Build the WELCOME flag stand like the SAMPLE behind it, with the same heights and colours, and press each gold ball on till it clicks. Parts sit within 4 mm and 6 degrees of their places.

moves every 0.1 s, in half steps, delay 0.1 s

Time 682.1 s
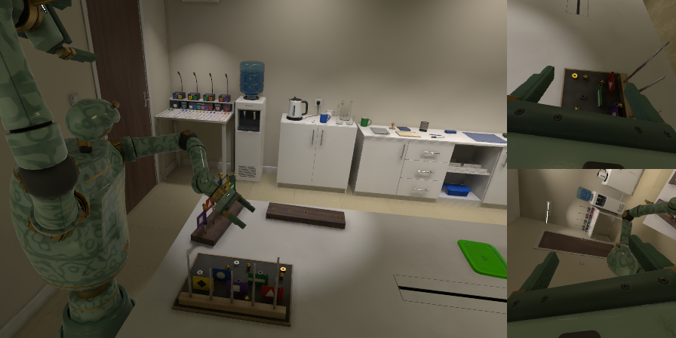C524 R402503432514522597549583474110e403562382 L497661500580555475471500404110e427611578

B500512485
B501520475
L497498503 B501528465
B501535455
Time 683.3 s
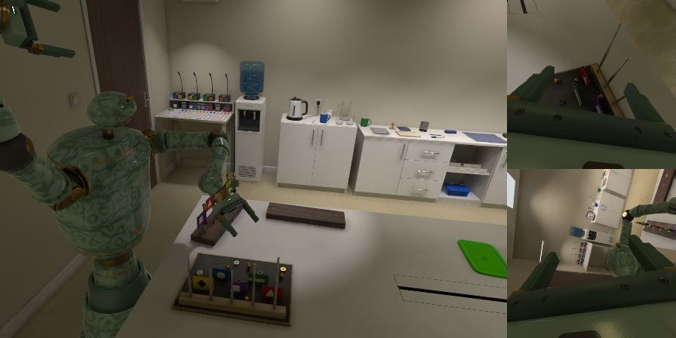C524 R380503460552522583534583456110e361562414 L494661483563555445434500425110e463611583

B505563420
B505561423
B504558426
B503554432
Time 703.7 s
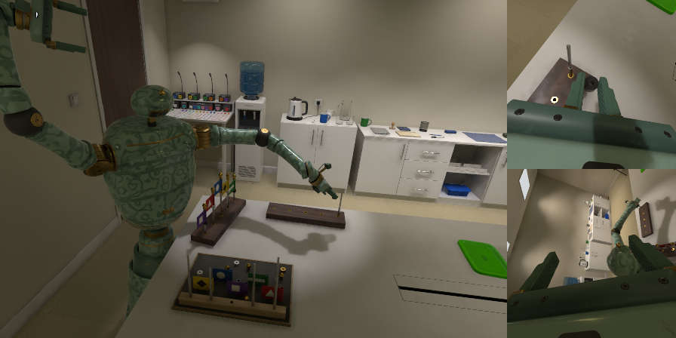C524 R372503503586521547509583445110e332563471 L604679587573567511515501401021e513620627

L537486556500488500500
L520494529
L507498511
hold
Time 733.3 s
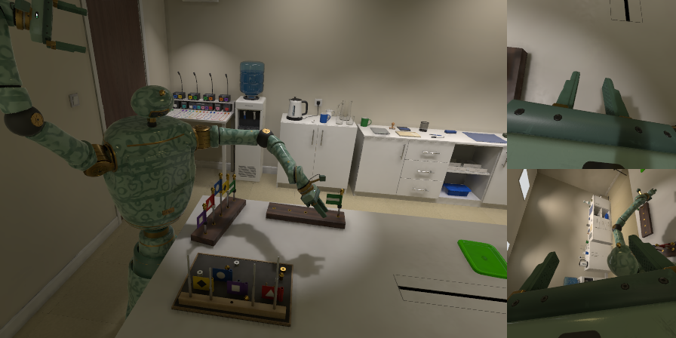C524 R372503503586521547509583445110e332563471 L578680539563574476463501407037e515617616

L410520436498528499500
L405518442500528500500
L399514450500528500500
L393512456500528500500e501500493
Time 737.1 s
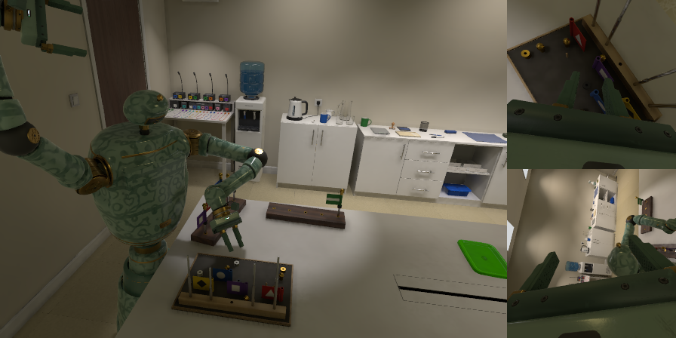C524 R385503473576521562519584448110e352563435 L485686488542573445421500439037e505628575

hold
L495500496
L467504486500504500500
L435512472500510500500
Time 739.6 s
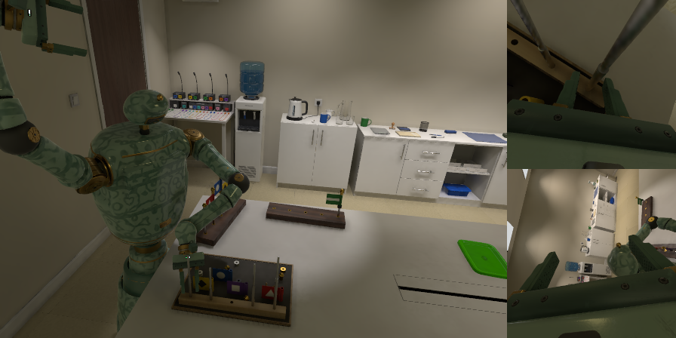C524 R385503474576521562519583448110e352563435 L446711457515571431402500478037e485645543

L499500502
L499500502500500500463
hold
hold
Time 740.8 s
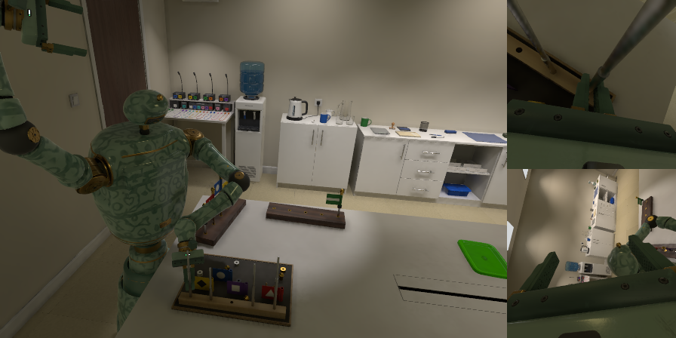C524 R384503474576521562519583448110e352563435 L447705456515571431402500478009e486642543

L529434553500490500500
L553446564500482500500
L579458565500476500500
L595472558500472500500
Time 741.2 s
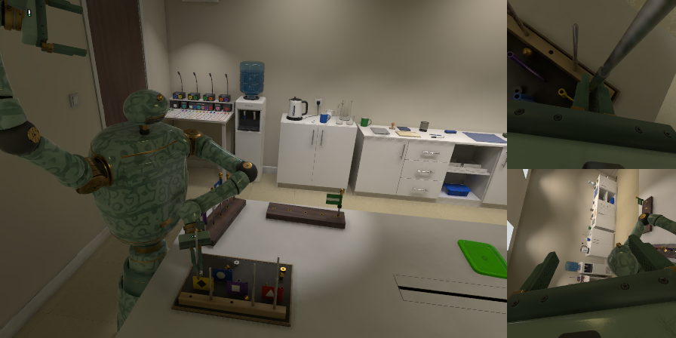C524 R384503474576521562519583448110e352563435 L455692467521571433405500469009e493635550

L602482553500470500500
L604488550500470500500e529476560
L606492548500470500500e526478560
L606494548500470500500
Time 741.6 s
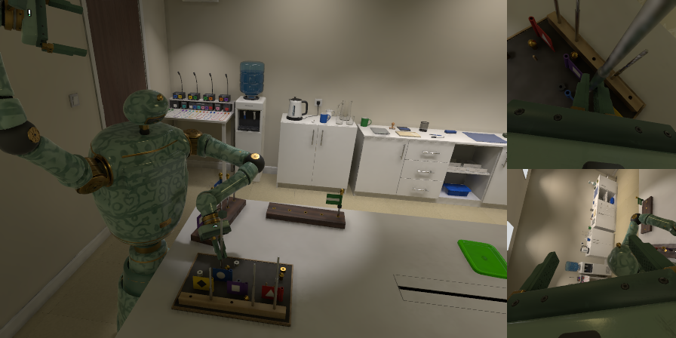C524 R385503474576521562519583448110e352563435 L476688478535571438413499450009e501630563

L604494550501470498500
L602494553501470498500
L598494557500470500500
L596494563500468500500
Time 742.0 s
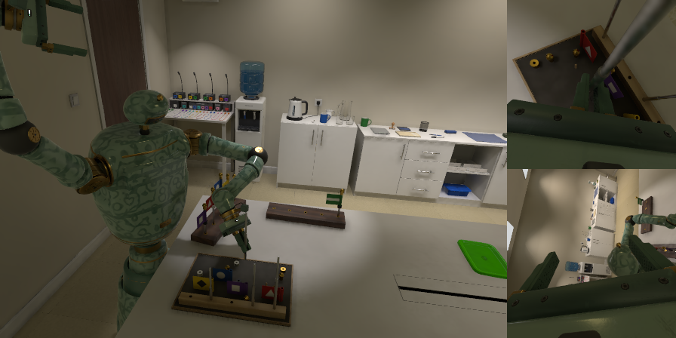C524 R385503474576521562519583448110e352563435 L498687488547571448426500433009e505627576

L595492568500468500500
L589492571500468500500
L587494574500468500500
L583496579501468498500
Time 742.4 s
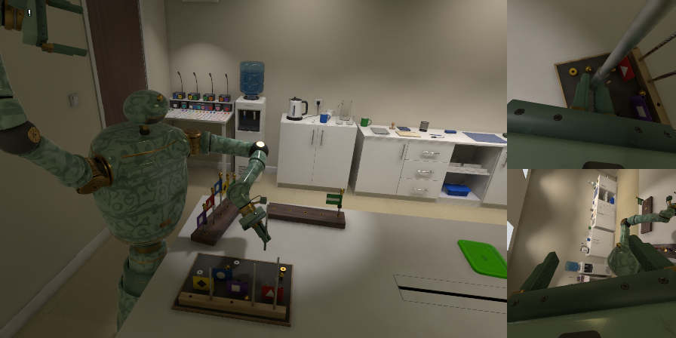C524 R385503474576521562519583448110e352563435 L518686503558571460443499418009e507625589

L579494583501468498500e497486554
L575494588500470500500e494484555
L571496590500470500500
L568498590500472500500
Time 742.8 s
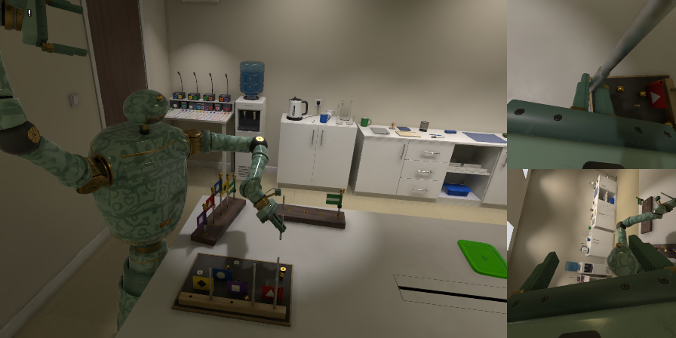C524 R385503474576521562519583448110e352563435 L535685520565571474463499407009e506623601

L568500590501474498500
L568506590501478498500
L567510589500482500500
L566512590500484500500
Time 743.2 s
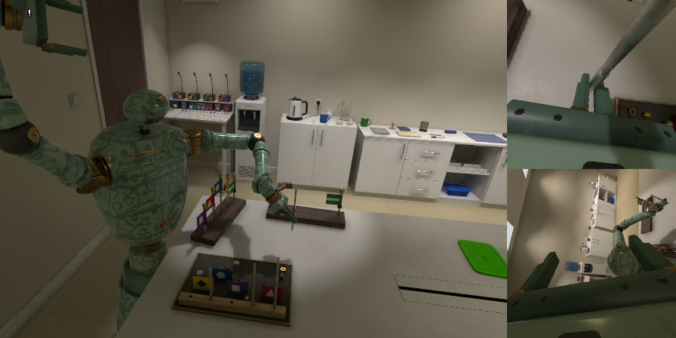C524 R385503474576521562519583448110e352563435 L549686539569571486480500402009e503622613

L566514590500486500500
L564516589500488500500
L564518589500490500500e485494534
L563520588501492498500
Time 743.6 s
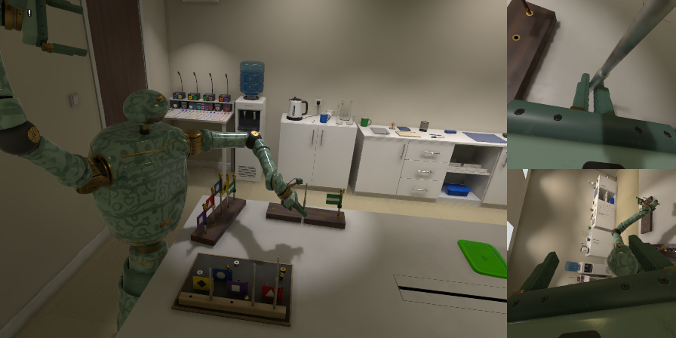C524 R385503474576521562519583448110e352563435 L564690558570571493490500400009e500622622

L564520586501494498500
L561522586500496500500
L561524586500496500500
L561526584
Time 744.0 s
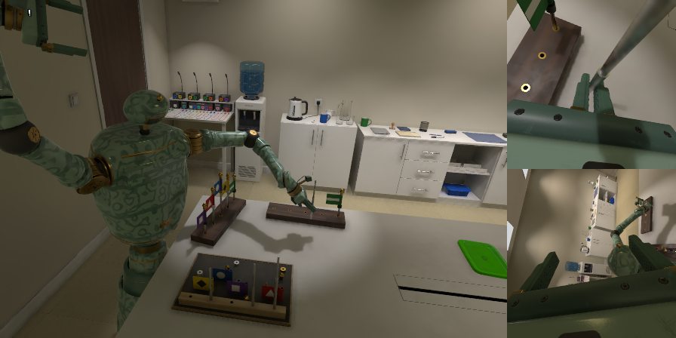C524 R385503474576521562519583448110e352563435 L577695576570571496494500400009e497623627

L559526582500498500500
L548522568
L533516548
L518508525
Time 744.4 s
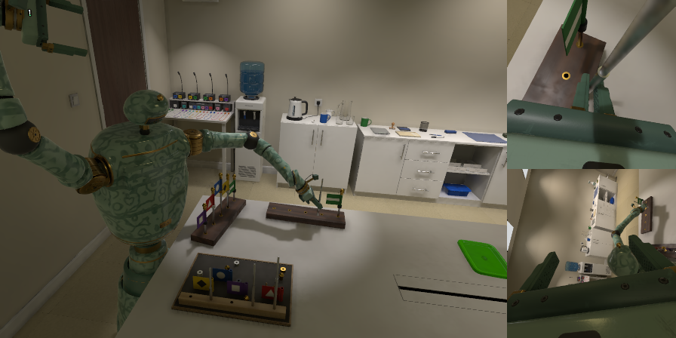C524 R385503474576521562519583448110e352563435 L589700592570572497496500400009e497625627

hold
hold
hold
hold
L508504512
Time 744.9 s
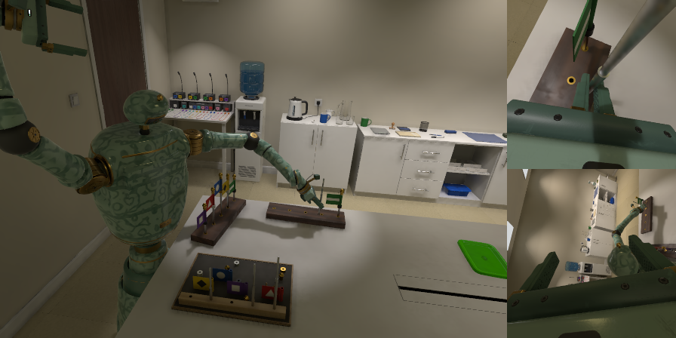C524 R385503474576521562519583448110e352563435 L591701594570571497496500400009e497625626

L517510527
L524516537e510504482
L525514539
L518506528500500497500
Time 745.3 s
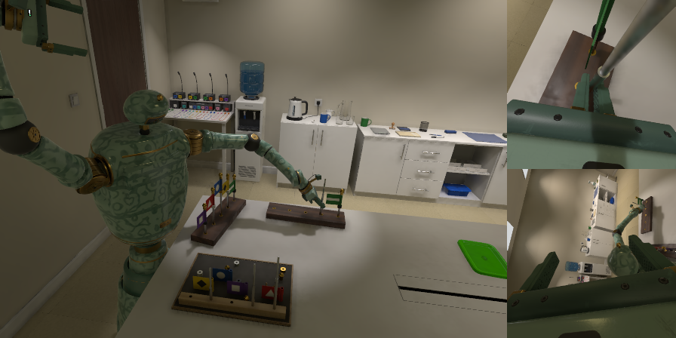C524 R385503474576521562519583448110e352563435 L595704599570572497496500400009e498626624

L509504515
L503506505
L502508501
L500510500
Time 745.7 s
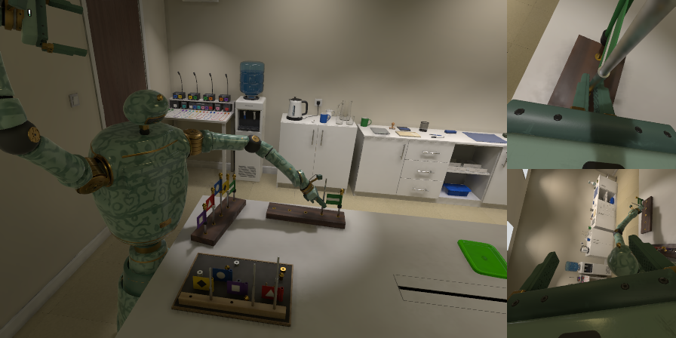C524 R384503474576521562519583448110e352563435 L596705602570571497496500400009e499627622

L498508499
hold
hold
hold
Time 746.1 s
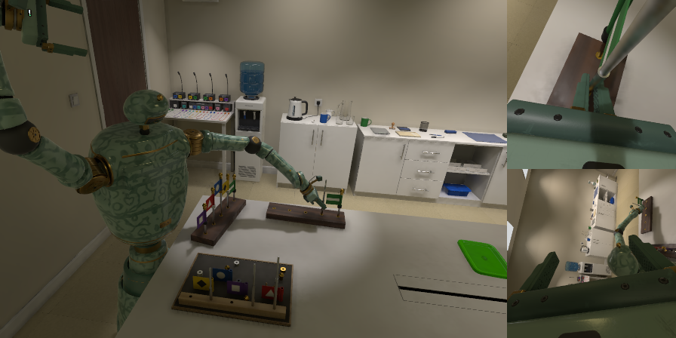C524 R385503474576521562519583448110e352563435 L597707602571571497496500400009e499628621

L500514500
L500528500
L500526500
L497516500
L497506500
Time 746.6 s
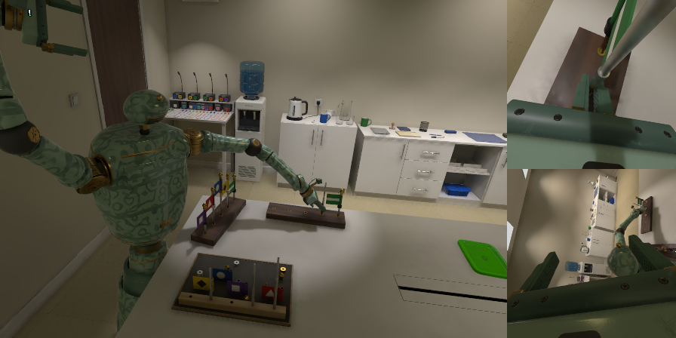C524 R385503474576521562519583448110e352563435 L597711602570571497495500400009e500631619

hold
hold
hold
L498500499500500500528
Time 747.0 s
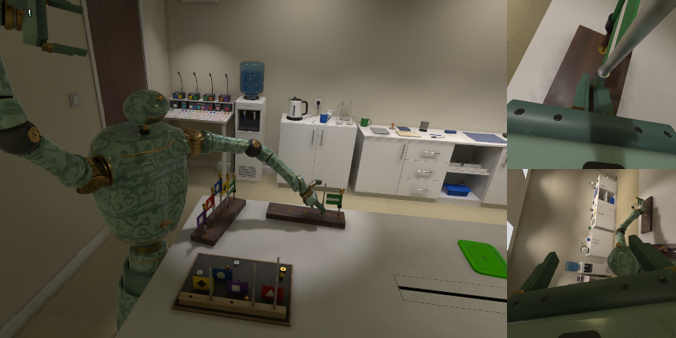C524 R385503474576521562519583448110e352563435 L597712602571571497496500400009e500632618

hold
hold
hold
hold
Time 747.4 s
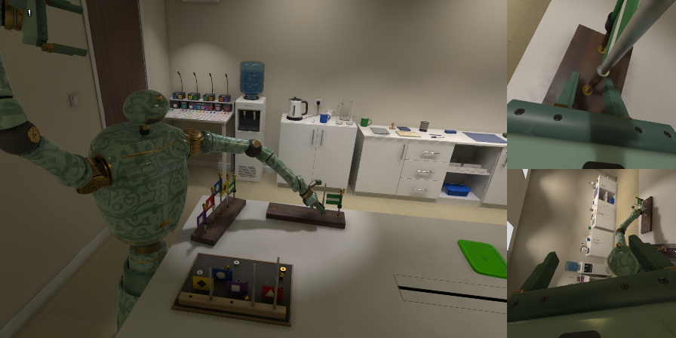C524 R385503474576521562519583448110e352563435 L596712602571571497496500400037e500632618

hold
hold
hold
L500498503
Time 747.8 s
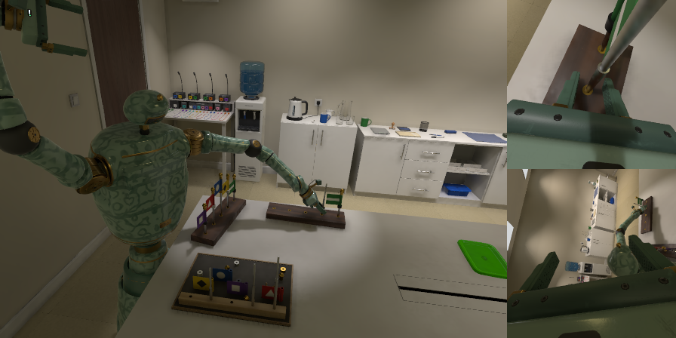C524 R385503474576521562519583448110e352563435 L596712602571571497496500400037e500632618

hold
hold
L500498500
hold
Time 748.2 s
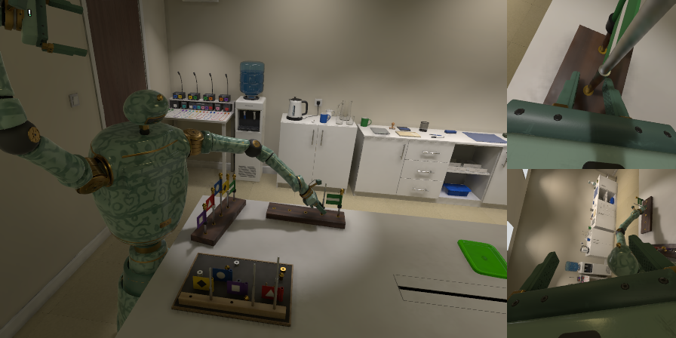C524 R385503474576521562519583448110e352563435 L597712602571571497496500400037e500632618

hold
hold
L463502495500500503500
L428502487
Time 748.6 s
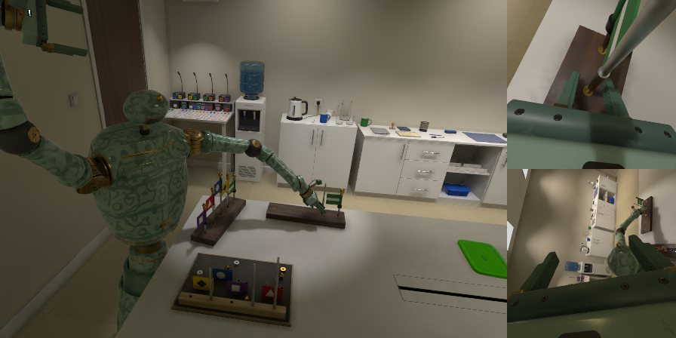C524 R385503474576521562519583448110e352563435 L596712602570571497496500400037e500632618

L413496470500502500500
L411494448499506502500
L416496429500508503500
L427498419502508504500
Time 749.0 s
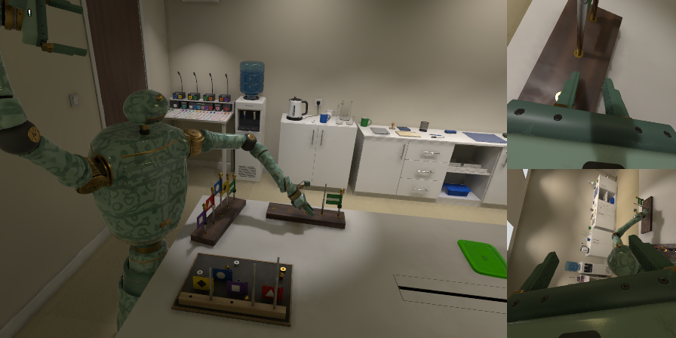C524 R384503474576521562519583448110e352563435 L578711594569572495493500400037e494629631

L434498410501510506500
L442498403501510506500
L450498400502510507500
L456498396502510507500e524504455
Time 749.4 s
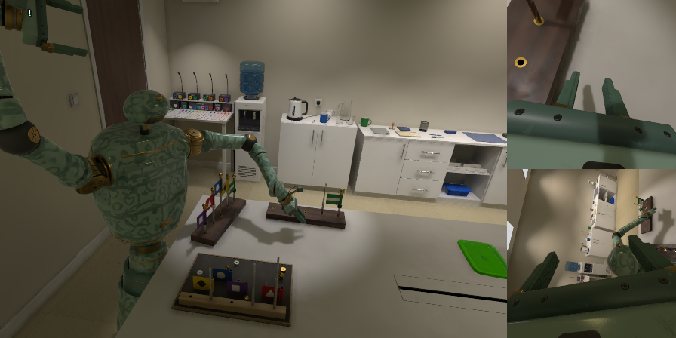C524 R384503474576521562519583448110e352563435 L564711575566574491487501401037e494629630

L460496394501512506500e526504449
L463496394501512506500e526506443
L463498394501512506500
L463496397501510506500
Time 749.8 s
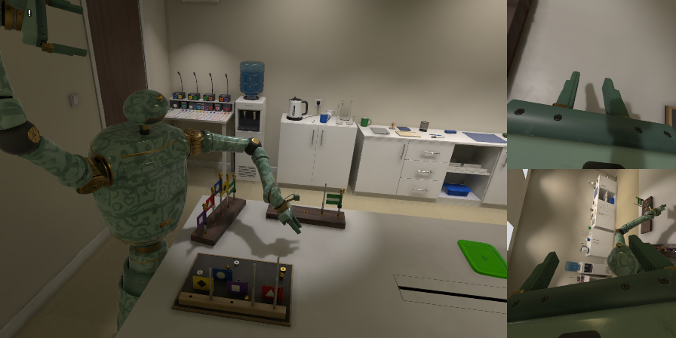C524 R385503474576521562519583448110e352563435 L556710553562577487478501402037e500630620

L456496399502510507500
L452496401502512507500
L444496405502514507500
L437496409501514506500
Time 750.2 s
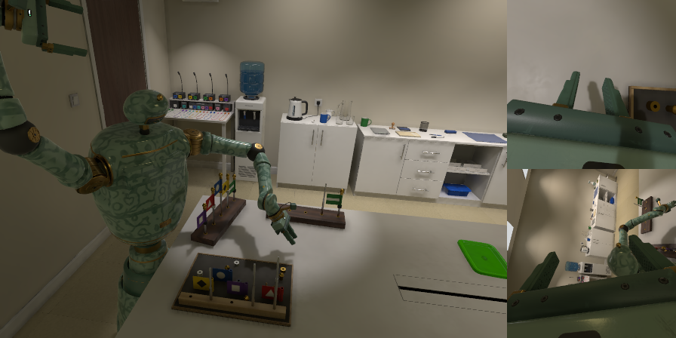C524 R385503474576521562519583448110e352563435 L546710531557580483470501405037e503633606

L428496415501512506500e508502440
L421496422502512507500
L415494430502514507500
L407496437502514507500
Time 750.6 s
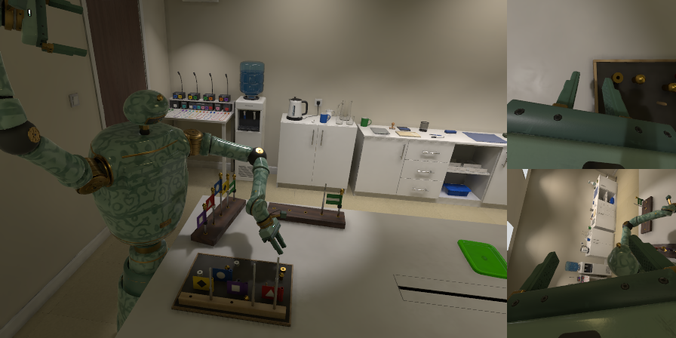C524 R385503474576521562519583448110e352563435 L531709514552583479461501408037e505634593

L402496446502514507500
L399496456504514508500
L396496466505512507500
L392496474503512505500
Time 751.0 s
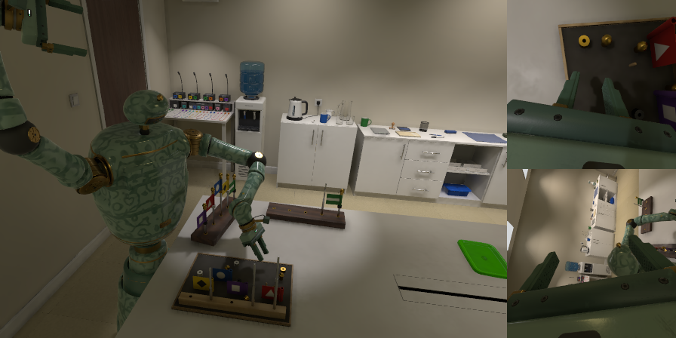C524 R385503474576521562519583448110e352563435 L510708503545586476452501412037e504635583

L390498479503512505500
L389498484502512507500
L389498487503512505500
L390498489503512505500e482506444
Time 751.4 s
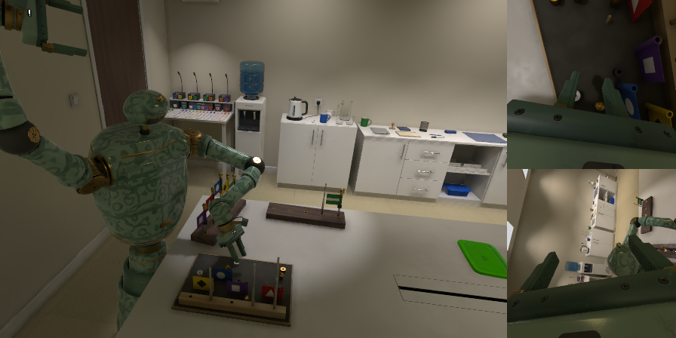C524 R385503474576521562519583448110e352563435 L487708500540588474444501417037e502638574

L390500489503512505500
L390502489503512505500
L389508487505512507500
L394512488505510507500
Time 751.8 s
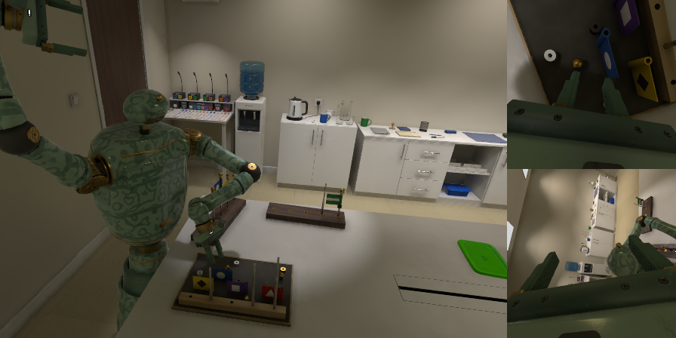C524 R384503474576521562519583448110e352563435 L463708497534590473437501422037e497640561

L419520488502508504500
L445524491500506503500
L474516494500504503500
hold
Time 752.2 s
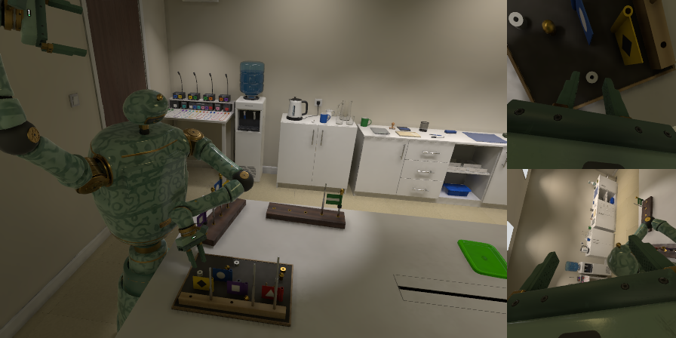C524 R384503474576521562519583448110e352563435 L448712495531591473433500426037e490645550

hold
hold
L503522497
L506544492
L510548490
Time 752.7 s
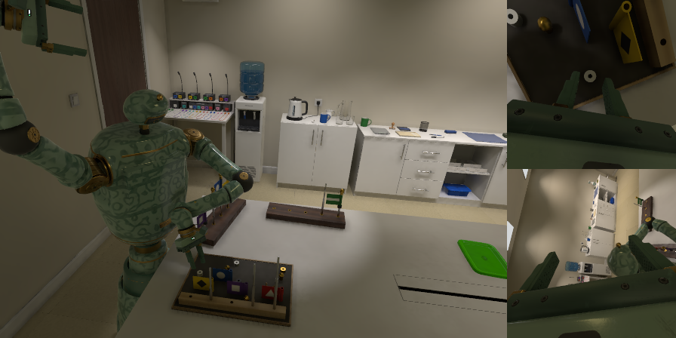C524 R384503474576521562519583448110e352563435 L448714495530591473433500426037e489647550

L509540492
L505524497
hold
hold
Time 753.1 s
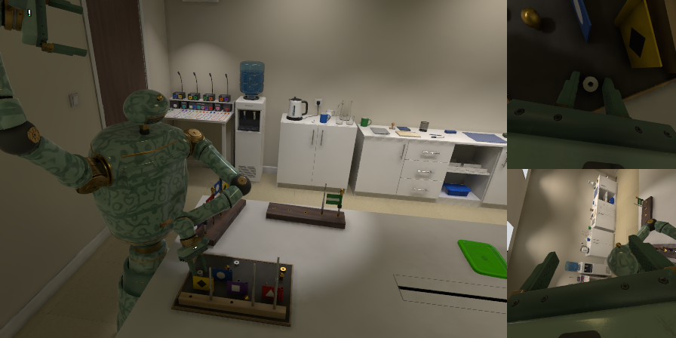C524 R385503474576521562519583448110e352563435 L450722493530592473433500426037e487651551

L500498500500500500463
hold
hold
hold
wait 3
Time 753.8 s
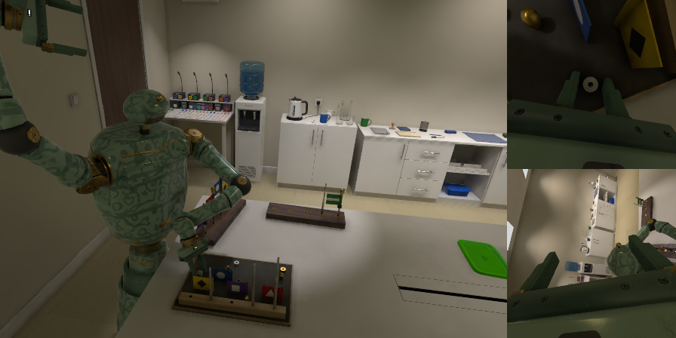C524 R384503474576521562519583448110e352563435 L450722493530591473433500426032e487651551

hold
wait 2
L516468506500498500500
L537438512500496500500
L564432519500492500500
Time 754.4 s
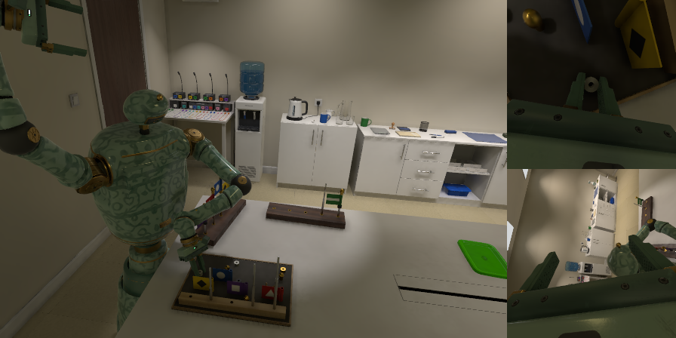C524 R384503473576521562519583448110e352563435 L451720493530591473433500426021e488650552

L586446527500490500500
L601458531500490500500
L605468532500488500500
L608474532501488498500
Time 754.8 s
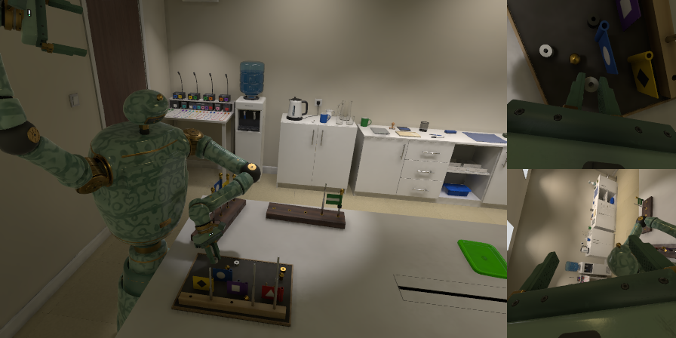C524 R385503474576521562519583448110e352563435 L467708498531591475438500422021e499639563

L609480535501488498500
L609484535500488500500
L611486535500486500500
L609486538498488499500
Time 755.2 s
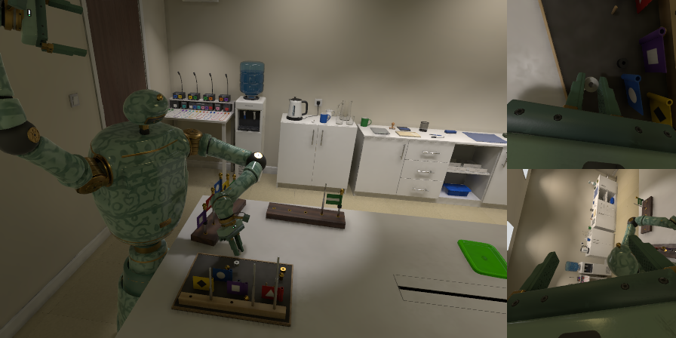C524 R384503474576521562519583448110e352563435 L491704505533592478445500416021e504633579

L608484542498488499500
L604482547500488500500
L600482551500486500500
L599478556500486497500
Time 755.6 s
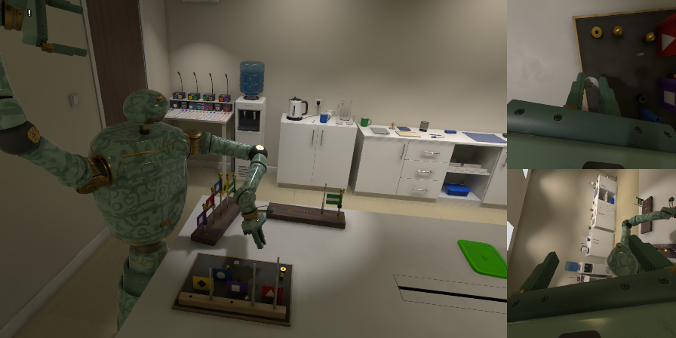C524 R385503474576521562519583448110e352563435 L513701513535592481453500412021e506629592

L595476560501488498500
L592472565500488500500
L588470570500486500500
L581468575500486500500
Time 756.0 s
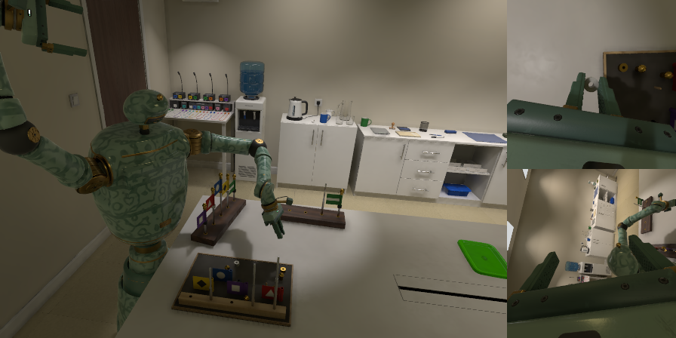C524 R385503474576521562519583448110e352563435 L534696526537592484461500408021e505626604

L579466578500488500500
L573464581498488499500
L569462583500488497500
L565460587501488498500
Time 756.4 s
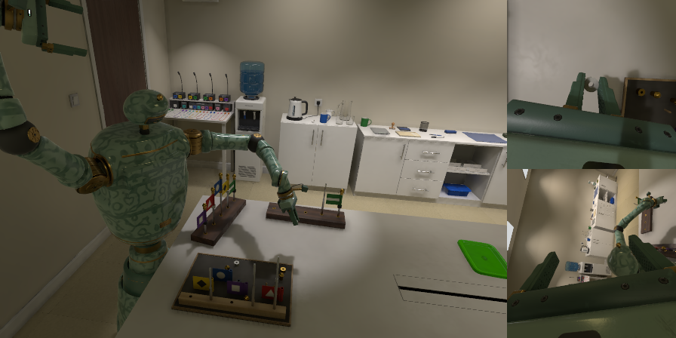C524 R385503474576521562519583448110e352563435 L551689542538592487470499405021e503623614

L561460589500488500500
L557458591500488500500
L555456594500488500500e486480533
L553458593501488498500
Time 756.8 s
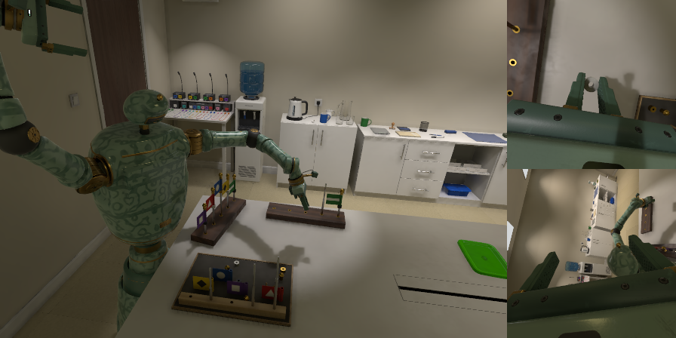C524 R385503474576521562519583448110e352563435 L565681560539591490479499402021e500620623

L553458593501488498500
L552460594500488500500
L553462596500488500500
L555466597501488498500
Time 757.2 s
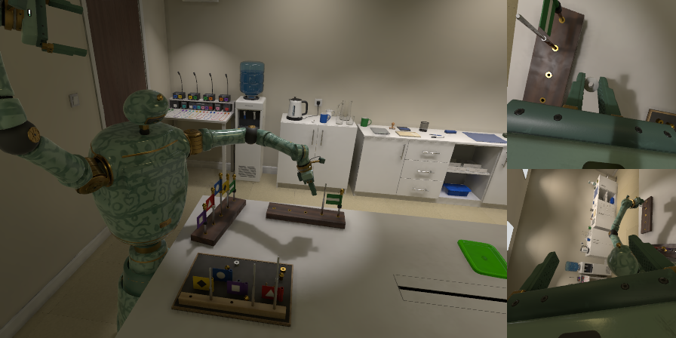C524 R385503474576521562519583448110e352563435 L576672580540591494487499401021e497617628

L553470593501488498500
L543486577501490498500
L530502555501494498500
L516506528
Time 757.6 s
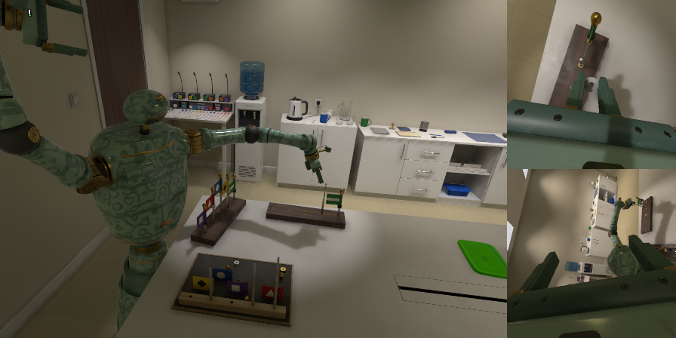C524 R385503474576521562519583448110e352563435 L587667599540591497495499400021e497616627

L505502509
L500500500500498500500
hold
hold
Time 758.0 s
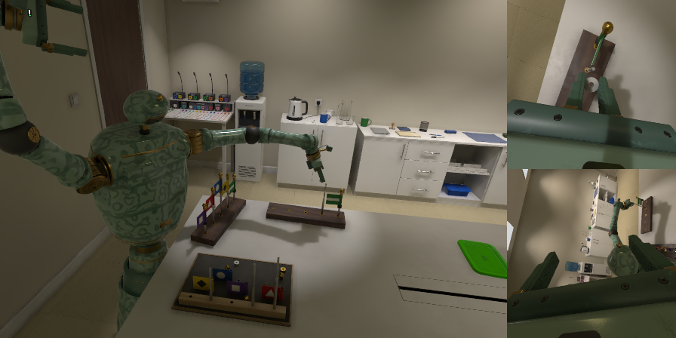C524 R385503474576521562519583448110e352563435 L589668603541591498496500400021e498617626

L520504498
L538506498
L531506497
L514504499
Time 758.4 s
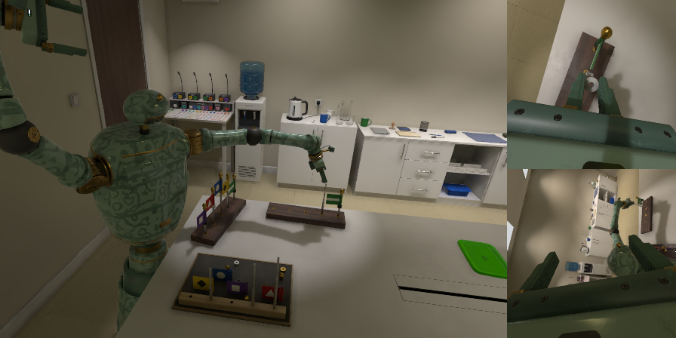C524 R384503474576521562519583448110e352563435 L593668602540591498497499400021e501617620

L504504501
L502508501
L500510500
L500510500
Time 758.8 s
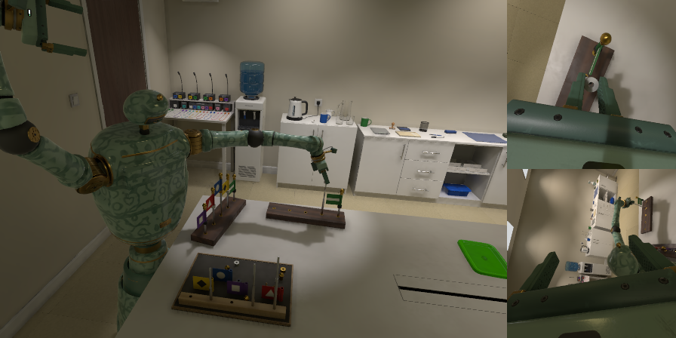C524 R384503474576521562519583448110e352563435 L595670602541591498497499400021e502618617

hold
hold
hold
hold
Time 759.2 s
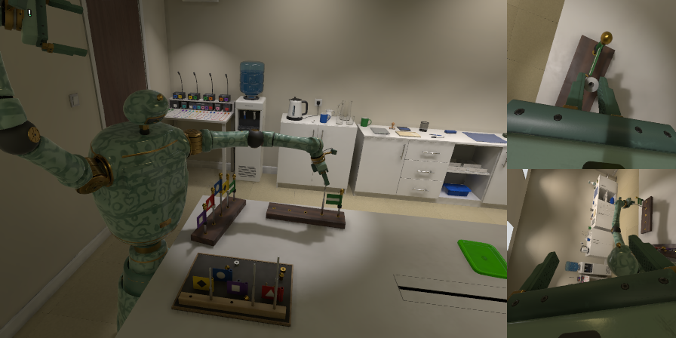C524 R385503474576521562519583448110e352563435 L595671602541591498497499400021e502619617

L492522501498500496500e492502522
L487548503499500492500e484510536
L492570504
L499578502
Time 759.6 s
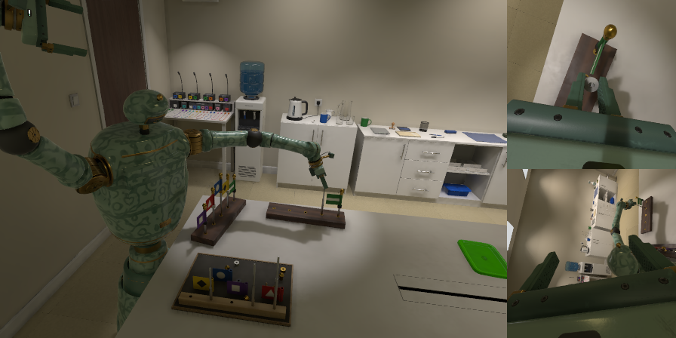C524 R384503474576521562519583448110e352563435 L594678602544590498497499400021e500620621

L506570499500500503500
L510552498501500506500
L504526498
L500508500
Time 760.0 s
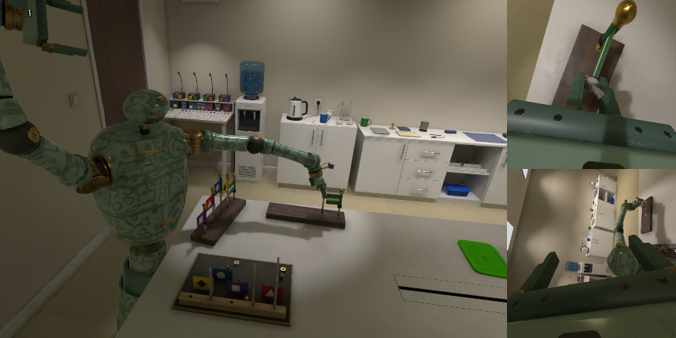C524 R385503474576521562519583448110e352563435 L595691602541591498497499400021e502626616

hold
hold
L500500500500500500516
hold
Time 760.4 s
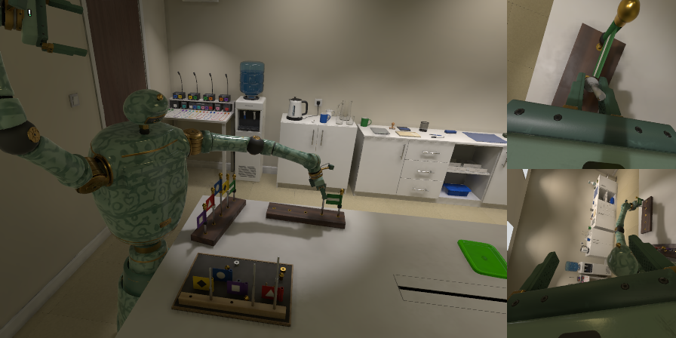C524 R385503474576521562519583448110e352563435 L595692602542591498497499400026e502627614

hold
hold
hold
hold
